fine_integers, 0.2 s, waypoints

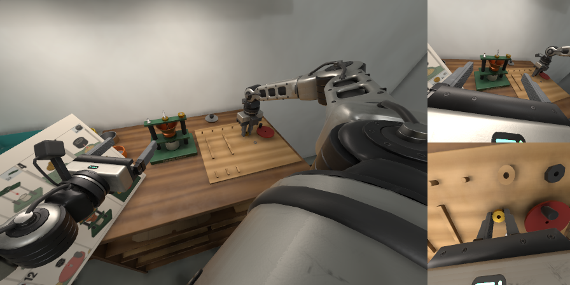R 391 -568 22, 0 0 -100, -35 -94 0, 24. L 431 -88 241, 63 -76 -17, -77 -64 0, 106. Base. Head -44 44. Camera 99 -57 500, 52 -50 -69, -70 -72 0
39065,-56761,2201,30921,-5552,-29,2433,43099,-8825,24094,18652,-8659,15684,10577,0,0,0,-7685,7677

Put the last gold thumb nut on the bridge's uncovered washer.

39133,-56687,2401,30918,-5531,-10,3,43095,-8833,24089,18652,-8657,15684,10577,0,0,-2,-7677,7673
